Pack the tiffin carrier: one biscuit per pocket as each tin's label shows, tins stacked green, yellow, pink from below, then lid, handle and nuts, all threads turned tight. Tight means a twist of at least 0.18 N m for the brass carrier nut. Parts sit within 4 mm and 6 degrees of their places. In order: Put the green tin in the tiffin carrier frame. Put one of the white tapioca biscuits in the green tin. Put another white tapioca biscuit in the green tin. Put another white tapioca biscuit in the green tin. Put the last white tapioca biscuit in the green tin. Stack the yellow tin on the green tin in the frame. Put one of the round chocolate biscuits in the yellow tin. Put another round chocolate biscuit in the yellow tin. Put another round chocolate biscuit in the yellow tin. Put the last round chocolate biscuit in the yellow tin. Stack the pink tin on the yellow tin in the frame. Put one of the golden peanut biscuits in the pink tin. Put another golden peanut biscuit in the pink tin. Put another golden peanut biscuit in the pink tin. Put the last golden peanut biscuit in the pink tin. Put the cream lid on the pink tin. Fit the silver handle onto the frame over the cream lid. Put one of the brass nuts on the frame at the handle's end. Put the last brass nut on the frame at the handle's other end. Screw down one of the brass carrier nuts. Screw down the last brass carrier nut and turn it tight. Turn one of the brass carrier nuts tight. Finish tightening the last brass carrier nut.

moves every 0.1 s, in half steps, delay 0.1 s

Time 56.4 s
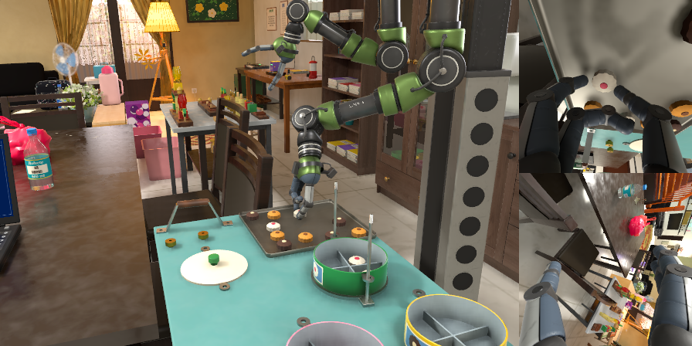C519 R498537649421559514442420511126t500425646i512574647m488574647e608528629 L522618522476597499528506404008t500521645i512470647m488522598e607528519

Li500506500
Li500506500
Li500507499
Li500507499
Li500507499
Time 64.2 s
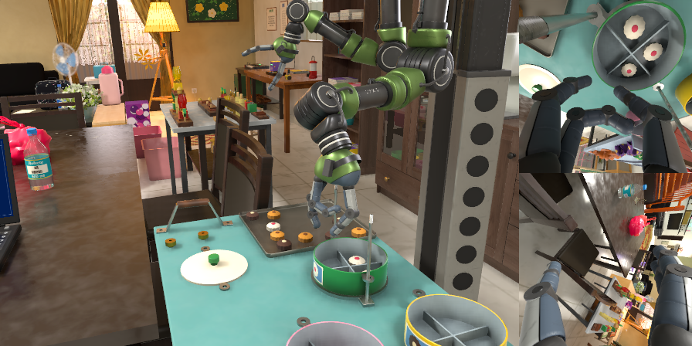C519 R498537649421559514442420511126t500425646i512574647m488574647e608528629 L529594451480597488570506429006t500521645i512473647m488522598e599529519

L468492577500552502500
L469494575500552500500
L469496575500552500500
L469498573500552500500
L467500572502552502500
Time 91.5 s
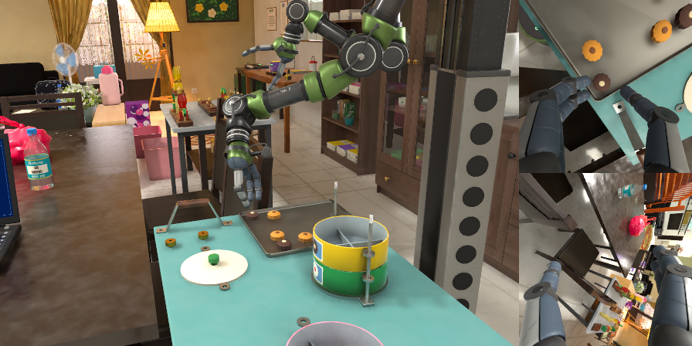C519 R498538649421559514442420511126t500425646i512574647m488574647e609528629 L491609522520597487469494405041t500530646i512471646m488471646e562520529

hold
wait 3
L503500497
hold
hold
hold
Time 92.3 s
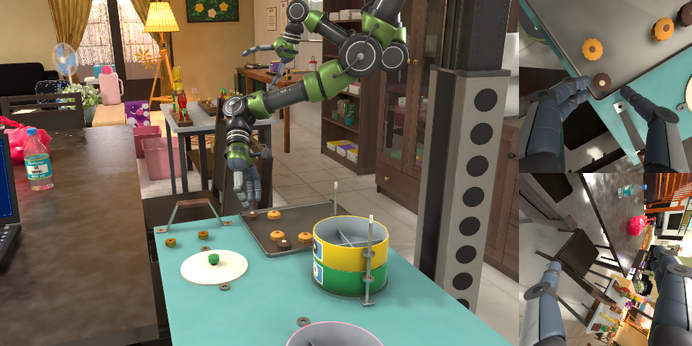C519 R498537649421559514442420511126t500425646i512574647m488574647e609528629 L491609521520597487468494405041t500530646i512471646m488471646e562520529

hold
Lt500491500i500496500m500512502
Lm500522493
Lm500522493
Lm500521491
Lm500519489
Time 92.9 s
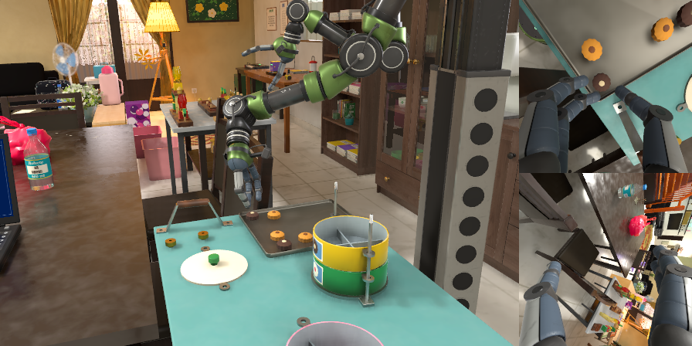C519 R498537649421559514442420511126t500425646i512574647m488574647e609528629 L491609521520597487468494405024t500521646i512468646m488492641e562520529

Lm500519488
Lm500517486
Lm500515486
Lm500510488
Lm500506489
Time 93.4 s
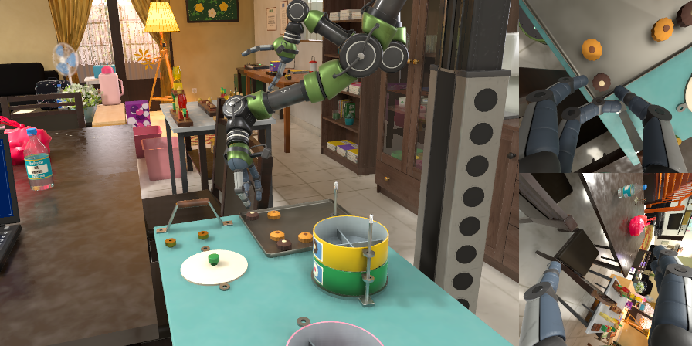C519 R498537649421559514442420511126t500425646i512574647m488574647e609528629 L491609521520597487468494405011t500521646i512467646m488518623e562520529

Lm500504491
Lm500503491
Lm500502492
Lm500501492
Lm500500492
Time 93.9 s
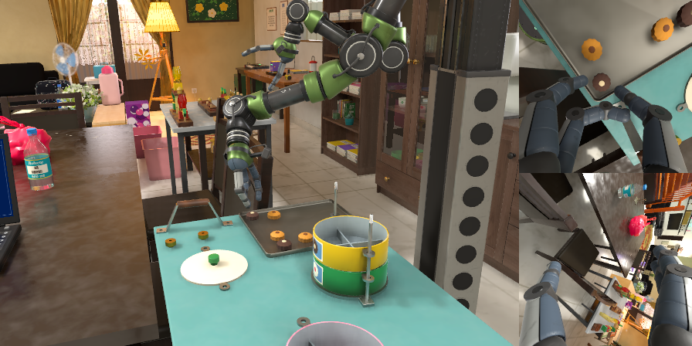C519 R498537649421559514442420511126t500425646i512574647m488574647e609528629 L491609521520597487468494405009t500521646i512467646m488522609e562520529

Lm500500493
Lm500499493
Lm500499494
hold
hold
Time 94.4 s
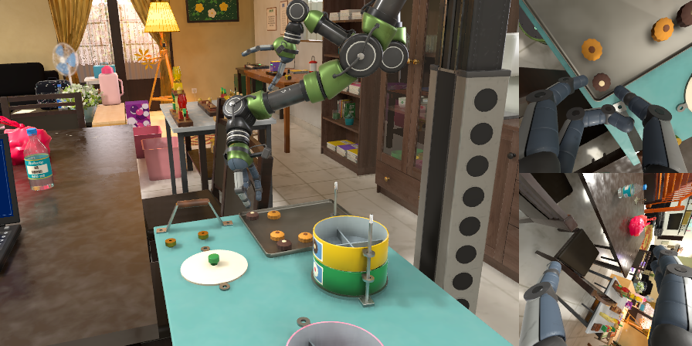C519 R498537649421559514442420511126t500425646i512574647m488574647e609528629 L491609521520597487468494405009t500521646i512467646m488522598e562520529

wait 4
L502514498
L500530498
L501544496
L500548498
L502540500
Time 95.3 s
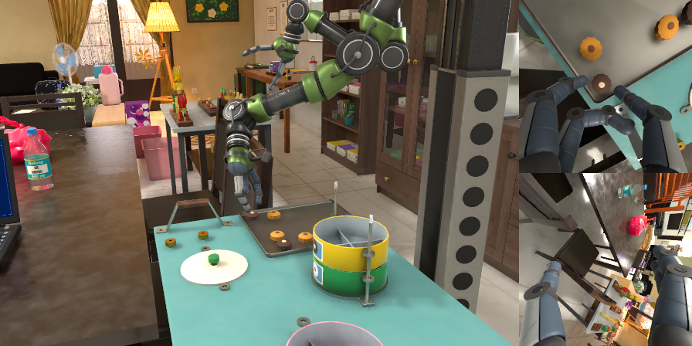C519 R498537649421559514442420511126t500425646i512574647m488574647e609528629 L491614521520597487468494405009t500521646i512467646m488522597e558517530

L505528503
L505516505
L505506503500500500500
hold
hold
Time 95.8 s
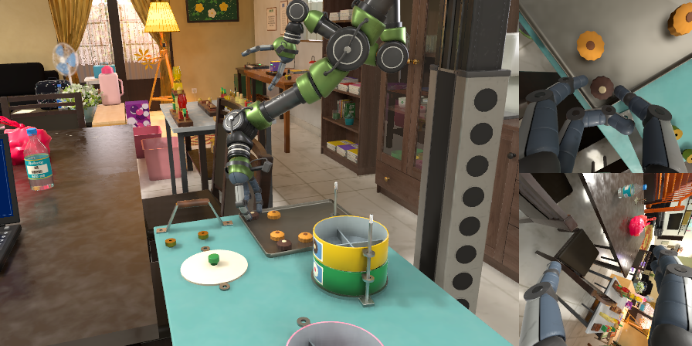C519 R498537649421559514442420511126t500425646i512574647m488574647e609528629 L491619522520597487468494405009t500521646i512467646m488522597e554515531

hold
Li500505500
Li500504501
Li500504501
Li500505501
Li500505500
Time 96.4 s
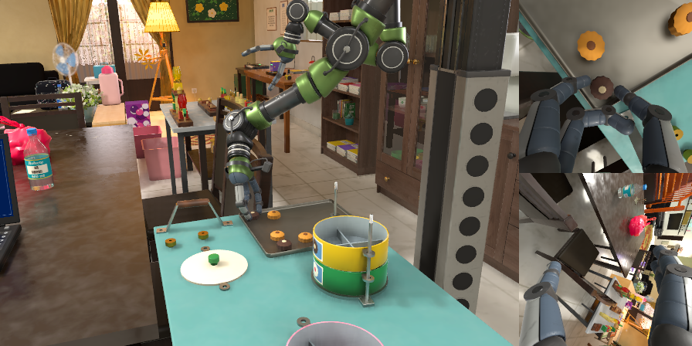C519 R498537649421559514442420511126t500425646i512574647m488574647e609528629 L491619522520597487468494405007t500521646i512472647m488522597e554515531

Li500506500
Li500506500
Li500506499
Lt500498499i500506499
Lt500497499
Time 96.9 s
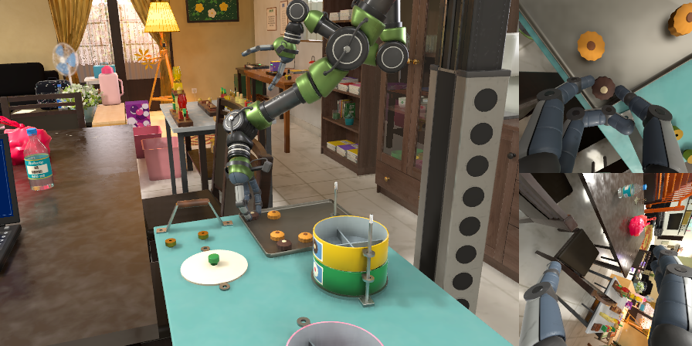C519 R498537649421559514442420511126t500425646i512574647m488574647e609528629 L491619522520597487468494405005t500522646i512477648m488522597e554515531

Lt500496498
Lt500495498
Lt500494499
hold
L502496500
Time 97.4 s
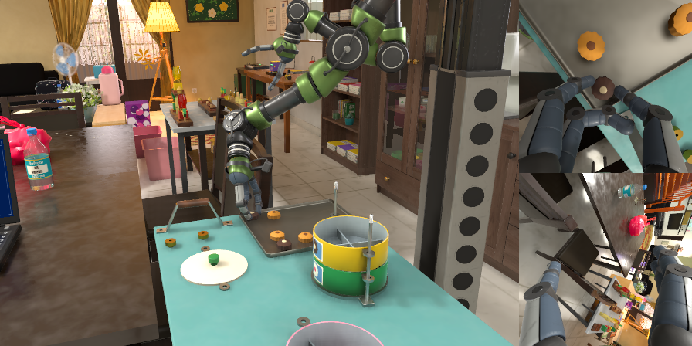C519 R498537649421559514442420511126t500425646i512574647m488574647e609528629 L491619522520597487468494405004t500520645i512476648m488522597e554515531

L502480498
L504462493
L514440473500502500500
L529428447t500505501
L543420420500504500500t500505501
